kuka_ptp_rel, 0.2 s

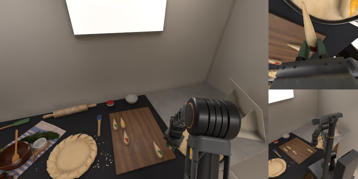R joints 15 27 120 1 34 30, 433 -102 68, -1 1 -100, -72 -70 0, 27. Torso joints 590. Base. Camera 29 158 739, 84 -8 -54, -9 -100 0

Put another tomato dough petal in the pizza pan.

PTP_REL {A1 5.42, A2 3.10, A3 -5.12, A4 -0.16, A5 2.05, A6 5.40}
GRIP(25.1)
